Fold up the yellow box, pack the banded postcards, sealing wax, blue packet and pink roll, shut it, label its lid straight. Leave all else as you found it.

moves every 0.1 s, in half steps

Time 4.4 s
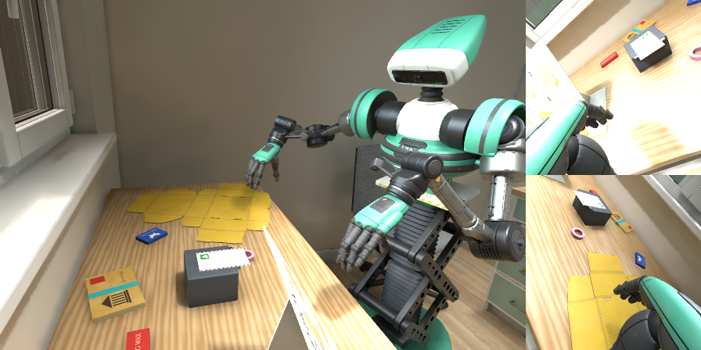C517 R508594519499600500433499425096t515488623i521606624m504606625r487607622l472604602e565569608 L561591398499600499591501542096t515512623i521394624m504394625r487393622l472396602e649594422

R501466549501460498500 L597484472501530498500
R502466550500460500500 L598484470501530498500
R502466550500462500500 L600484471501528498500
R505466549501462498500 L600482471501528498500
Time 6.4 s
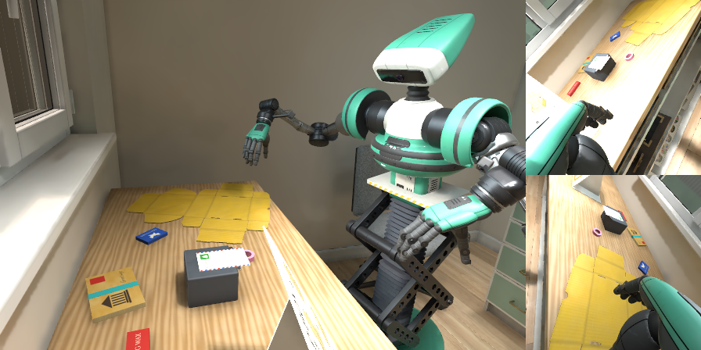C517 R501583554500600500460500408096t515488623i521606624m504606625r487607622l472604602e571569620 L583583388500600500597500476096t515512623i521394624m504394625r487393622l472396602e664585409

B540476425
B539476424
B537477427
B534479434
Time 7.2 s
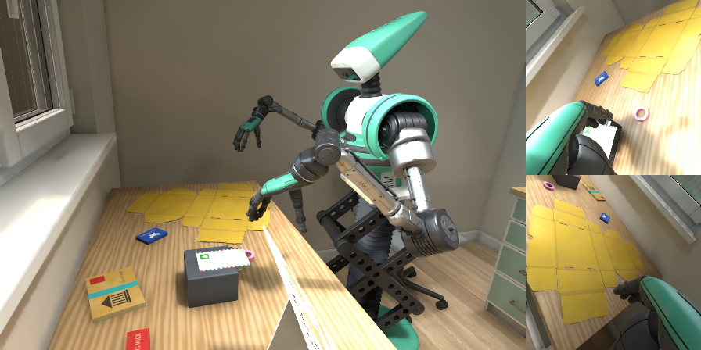C517 R491583603500600499432499427096t515488623i521606624m504606625r487607622l472604602e579569641 L513583419500600500584500445096t515512623i521394624m504394625r487393622l472396602e598585411

hold
hold
hold
hold
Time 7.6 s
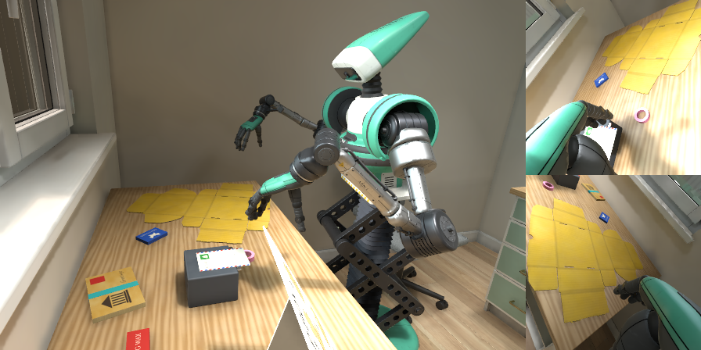C517 R492582602499600500431499427096t515488623i521606624m504606625r487607622l472604602e580569641 L514583419500600500583500445096t515512623i521394624m504394625r487393622l472396602e597585411

hold
Lm500502500
Li498500500m500519499r500511501l500502501
Li496500500m500544485r500542494l502524507
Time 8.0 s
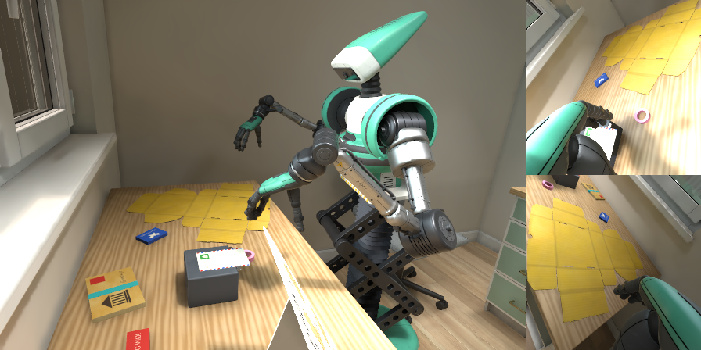C517 R492583603500600500431499427096t515488623i521606624m504606625r487607622l472604602e580569641 L513583419500600500583500445096t515512623i521394624m504396625r487394622l472396602e597585411

Li495500500m502554462r502563467l506554496
Lm502540457r503550448l507560468
Li498500500m502517470l505537455
Ll501510466
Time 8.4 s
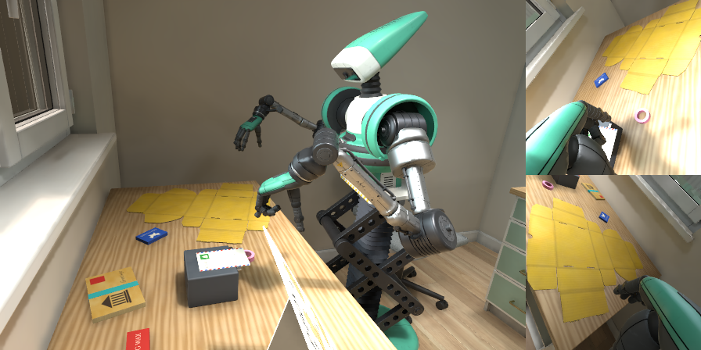C517 R492583603500600500431499427096t515488623i521606624m504606625r487607622l472604602e580569641 L513583419500600500583500445071t515512623i516396624m506456581r490461574l479462576e597585411

Lm500501494l500500486
Lm500500495r500499495l500499494
Rm500498500
Ri498500500m500481499r500489501l500498501 Lr500500498
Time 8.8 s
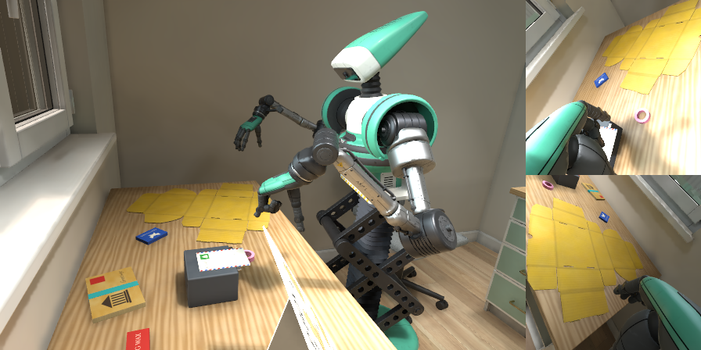C517 R492583603500600500431499427096t515488623i521606624m504606625r487607622l472604602e580569641 L513583419500600500583500445072t515512623i515394624m506457574r490460567l479461560e597585411

Ri496500500m500456485r500458494l502476507 Lr500500499
Ri495500500m502445462r502437467l506446496
Rm502460457r503451448l507440468
Ri498500500m502484470l505463455
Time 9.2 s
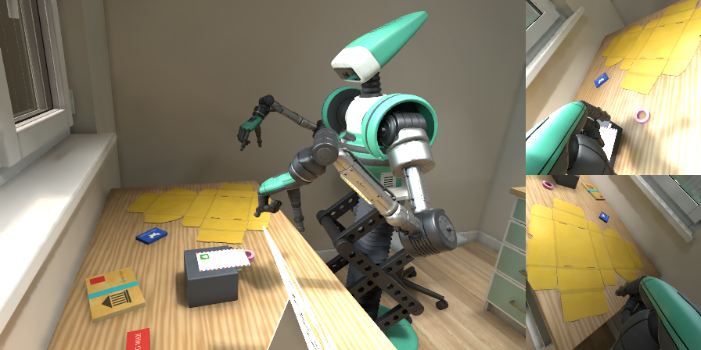C517 R492583603500600500431499427076t515488623i517605624m505552598r489549601l476561605e580569641 L513583419500600500583500445072t515512623i515394624m506457574r490460566l479461560e597585411

Rm501496488l501490466
Rm500499494l500500486
Rm500500495r500500495l500501494
hold
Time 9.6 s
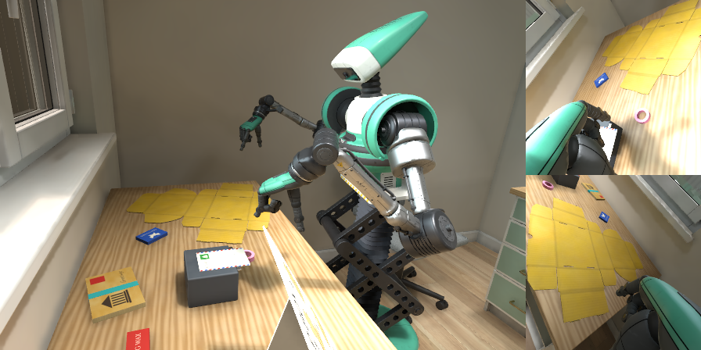C517 R492583603500600500431499427072t515488623i515606624m506543576r490540569l478538562e580569641 L513583419500600500583500445072t515512623i515394624m506457574r490460566l479461560e597585411

R496502498498502500500r500500498
R491506495496506498500r500500499e492506497
R485510490494510495500e483510492
R480514486493512493500e479512490
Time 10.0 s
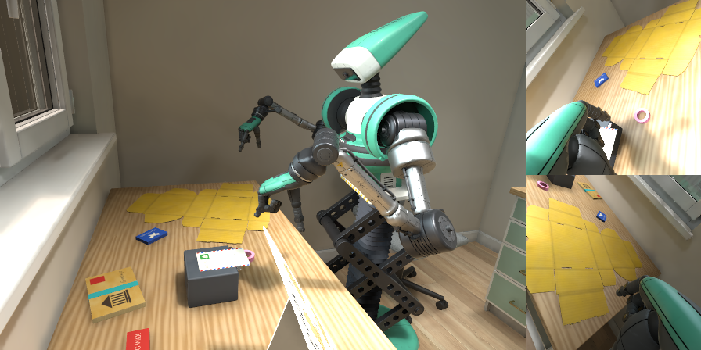C517 R490584602501600497429499430072t515488623i515606624m506544574r490540566l479539560e578570641 L513583419500600500583500445072t515512623i515394624m506457574r490460566l479461560e597585411

R474518481491516491500e475512489
R469522474489518489500e467516486
R461524467487520486500e462518484
R456524459487522486500e456516481
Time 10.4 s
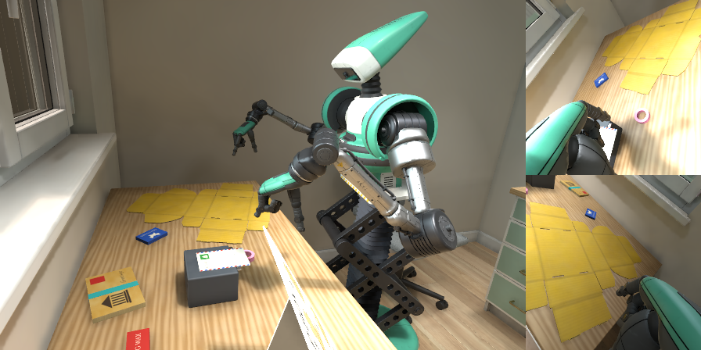C517 R485587597507599491422500437072t515488623i515606624m506544574r490540566l479539560e572573638 L513583419500600500583500445072t515512623i515394624m506457574r490460566l479461560e597585411

R451524452489524487500e450514476
R448524444492524485500
R445522439494526485500
R443522433496526485500e437500471
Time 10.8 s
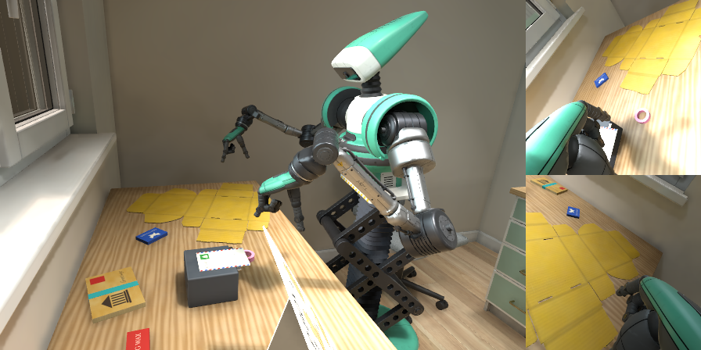C517 R474593585517597481412506453072t515488623i515606624m506544574r490540566l479539560e560575633 L513583419500600500583500445072t515512623i515394624m506457574r490460566l479461560e597585411

R439518431499526488500e435492472
R439512431503526490500e433482472
R439508433505528493500e433478470
R439502437508528497500e435470468
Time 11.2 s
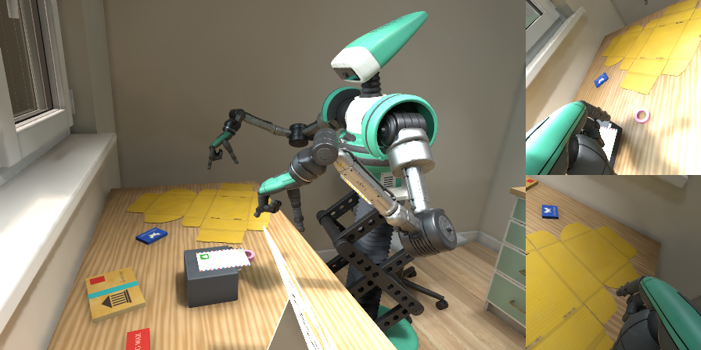C517 R462596571522595479406515470072t515488623i515606624m506544574r490540566l479539560e546572626 L513583419500600500583500445072t515512623i515394624m506457574r490460566l479461560e597585411

R440500445512528501500e437464469
R441494453514528504500e443456471
R442490463515528508500e447452472
R442482475517528512500e453450474
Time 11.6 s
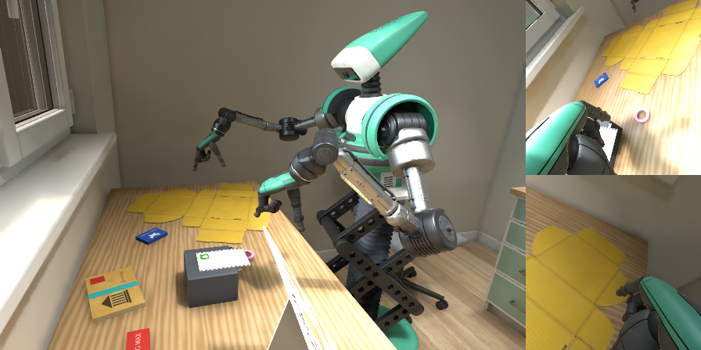C517 R451596562518597483402516487072t515488623i515606624m506544574r490540566l479539560e533564620 L513583419500600500583500445072t515512623i515394624m506457574r490460566l479461560e597585411

R445478486517526514500e459450475
R448474494516524516500e464450478
R452470500514522516500e470450480
R457470505514520516500e476456483
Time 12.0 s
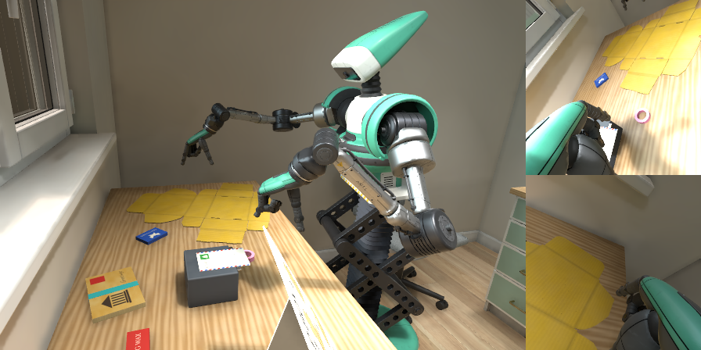C517 R438590560505600493401506508072t515488623i515606624m506544574r490540566l479539560e526553615 L513583419500600500583500445072t515512623i515394624m506457574r490460566l479461560e597585411

R461470510512518516500e481460486
R469474510510516515500e485466488
R475476509507512513500e491474493
R483484508505508509500e494484495
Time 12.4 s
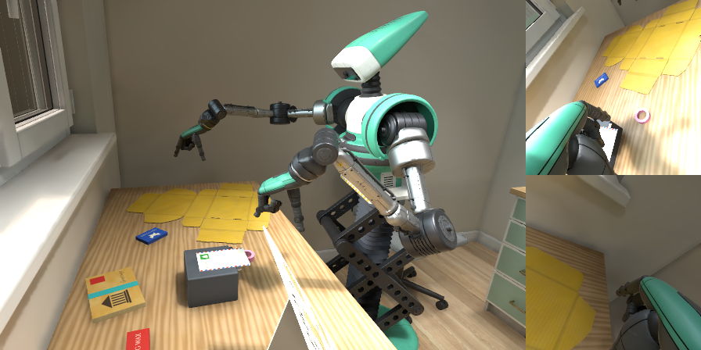C517 R431585562495600500402495520072t515488623i515606624m506544574r490540566l479539560e523546613 L513583419500600500583500445072t515512623i515394624m506457574r490460566l479461560e597585411

R491490505e496490498
hold
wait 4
R502500500
hold
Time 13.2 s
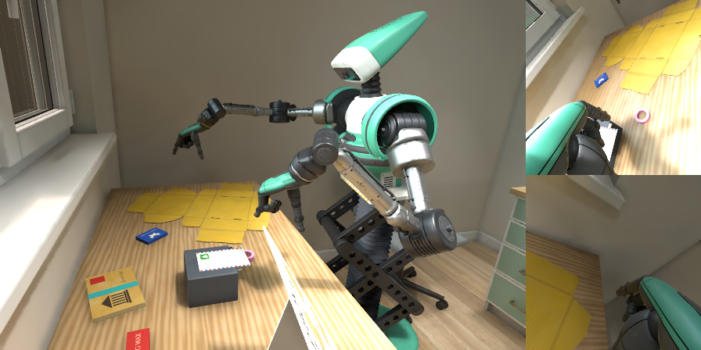C517 R430584563493600501402493521072t515488623i515606624m506544574r490540566l479539560e522545613 L513583419500600500583500445072t515512623i515394624m506457574r490460566l479461560e597585411

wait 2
L500500502
L493500507502502500500
L486500520504506502500
L474500533508508503500
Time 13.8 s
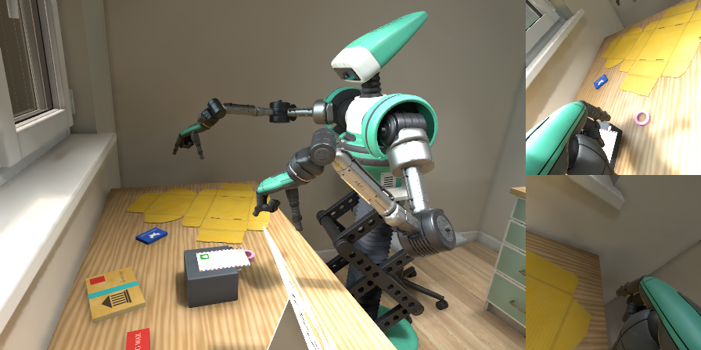C517 R430584563493600501402493521072t515488623i515606624m506544574r490540566l479539560e522545613 L512583420500600501583501444072t515512623i515394624m506457574r490460566l479461560e596585411

L466502548512512503500
L457500561513514506500e458508513
L451496577515518508500
L445492590515522508500
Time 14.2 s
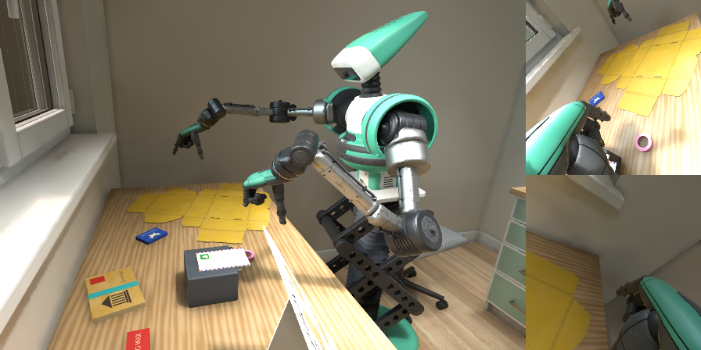C517 R430584563493600501402493521072t515488623i515606624m506544574r490540566l479539560e522545613 L503583433497599510576509436072t515512623i515394624m506457574r490460566l479461560e588586413

L444490604515524508500
L444486616515526508500e432496516
L447482629515530506500e430490516
L452478635513532506500e423482519
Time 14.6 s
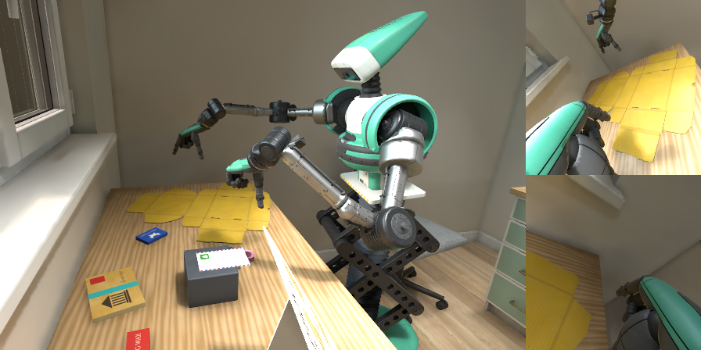C517 R430584563493600501402493521072t515488623i515606624m506544574r490540566l479539560e522545613 L492580456496598521563519424072t515512623i515394624m506457574r490460566l479461560e575586417

L460474642511532505500e423478523
L469476645509532505500e423472525
L479478645506530505500e425466526
L488482640500530504500e427458526
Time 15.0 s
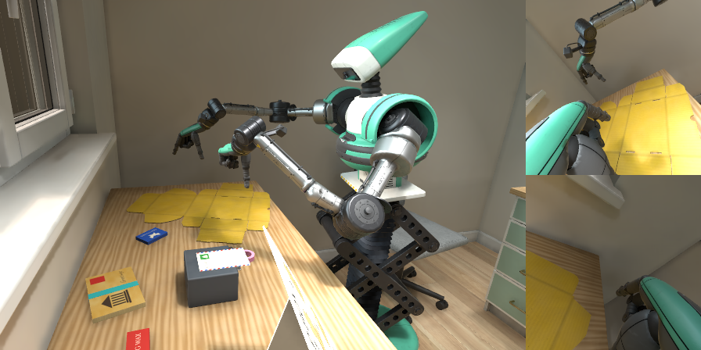C517 R430584563493600501402493521072t515488623i515606624m506544574r490540566l479539560e522545613 L485576485499596527543524413072t515512623i515394624m506457574r490460566l479461560e558580422

L497488633496528504500e431452524
L502496621494526503500e437448525
L506504605492522503500e443446524
L506510589488518503500e449442522
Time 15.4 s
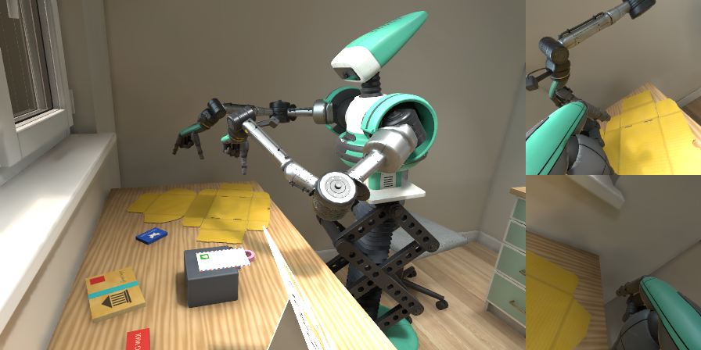C517 R430584563493600501402493521072t515488623i515606624m506544574r490540566l479539560e522545613 L485575510502598522526520406072t515512623i515394624m506457574r490460566l479461560e545569427

L507516575486516502500e455442521
L505520561484514502500e462444520
L505522547485510504500e468448516
L500522532485506504500e476454513
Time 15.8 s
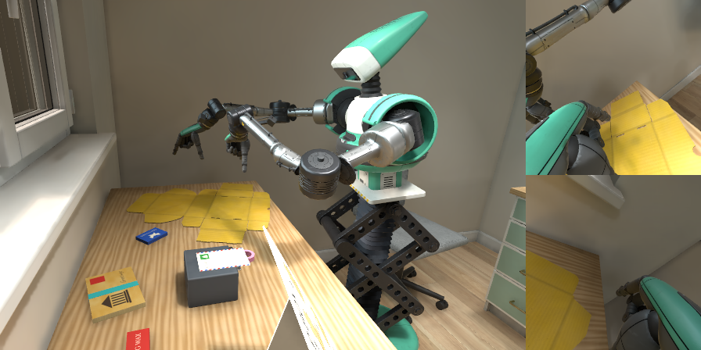C517 R430584563493600501402493521072t515488623i515606624m506544574r490540566l479539560e522545613 L486579523502599510516510402072t515512623i515394624m506457574r490460566l479461560e536558432

L499520522487504505500e481458512
L498516514488504503500e485464510
L497514508490502503500e489474509
L497508506e493482505
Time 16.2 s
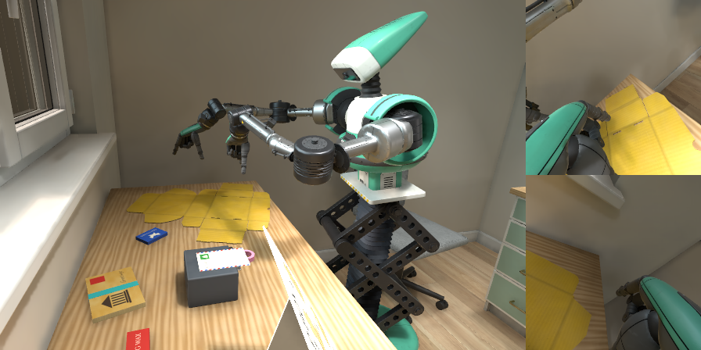C517 R430584563493600501402493521072t515488623i515606624m506544574r490540566l479539560e522545613 L486583526500600501514501401072t515512623i515394624m506457574r490460566l479461560e533550434

L500504504498500502500
hold
hold
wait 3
L502500498
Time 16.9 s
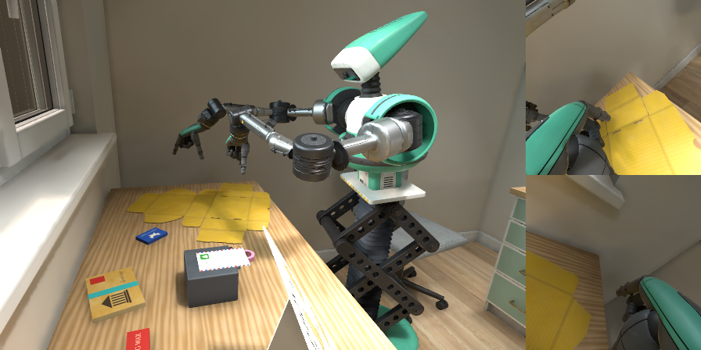C517 R430584563493600501402493521072t515488623i515606624m506544574r490540566l479539560e522545613 L486583526500600500514500401072t515512623i515394624m506457574r490460566l479461560e533549434

hold
hold
hold
R500498500t500504501i500497501 L500498502t500496501i500503501
Rt500509502i500491502 Lt500491502i500509502
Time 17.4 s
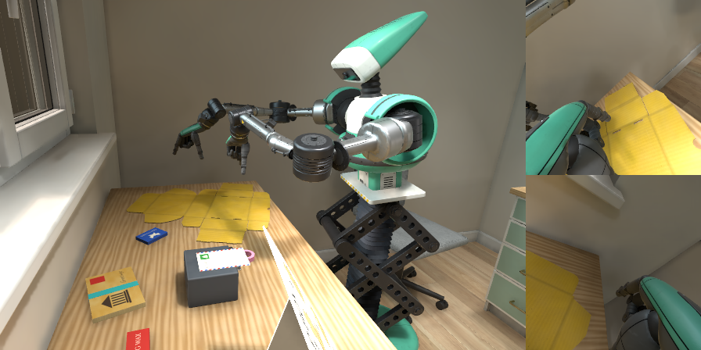C517 R430584563493600501402493521068t515490624i515604624m506544574r490540566l479539560e522545613 L486583526500600500514500401068t515510624i515396624m506457574r490460566l479461560e533549434

Rt500511501i500489501 Lt500489501i500511501
R502498498t500512500i500488499 Lt500489500i500506500
Rt500510495i500489492 Lt500497500i500504500
Rt500510490i500487485 Lt500497500i500504500
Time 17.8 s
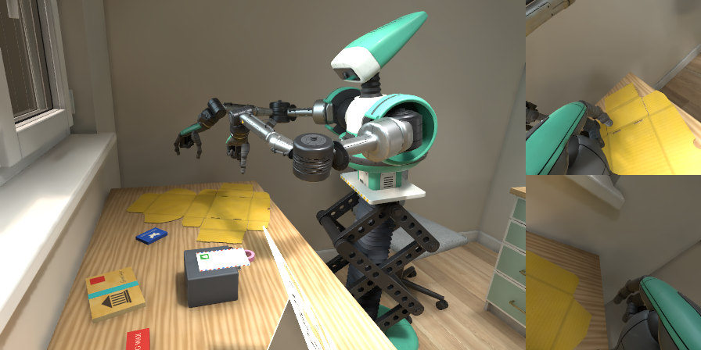C517 R430584562493600501402493521047t515504624i515588623m506544574r490540566l479539560e522545613 L486583526500600500514500401053t515499625i515406625m506457574r490460566l479461560e533549434

Rt500512483i500489484 Lt500495501i500508501l500500499
Rt500507489i500497492 Lt500498500i500502500
Rt500505492i500498496 Lt500496500i500505500
R500500500t499501500i500499500l500500499 L502500500t500502499i500498499
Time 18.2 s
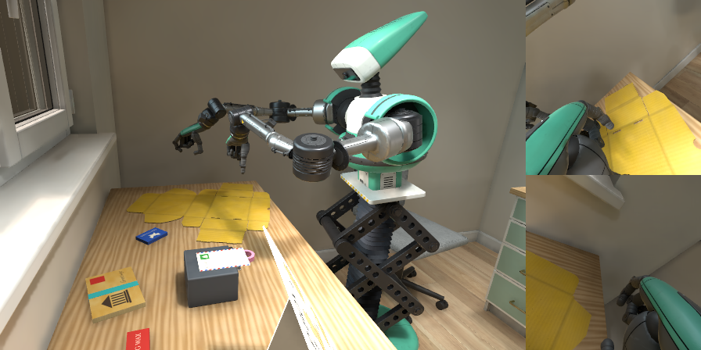C517 R430584562493600501402493521030t516516608i516578608m506544574r490540566l479539560e522545613 L486583526500600500514500401045t515495625i516413626m506457574r490460566l478461559e533549434

R500512500502500500500t500501498i500499499e498530496 L502510500500500498500t500501500l500500501e499528506
R500530500e495568491 L500528500e497566512
R498552500500500498500e493596491 L498548500e492594513
R496560500e493604491 L498558500e493602511
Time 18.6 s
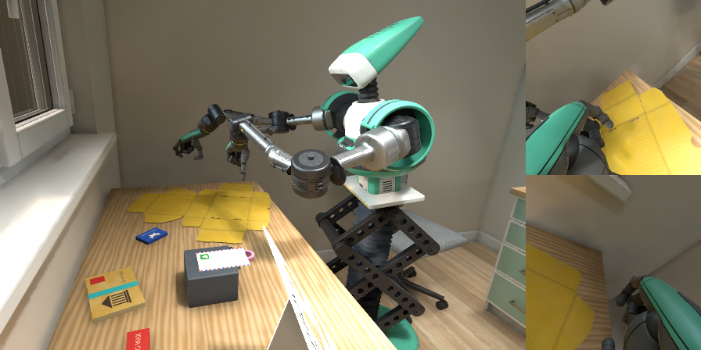C517 R430591563494600502402494521029t516516607i516577608m506544574r490540566l478539559e522556612 L486590526501600500514500401049t515497625i515409625m506457574r490460566l478461560e532560436

R498558498l500500501e493598491 L498556500500502498500e491594511
R500546500e493586493 L500546500e489580509
R502540500e491578495 L502538500e487572507
R502540500e491580493 L502540502e487572505
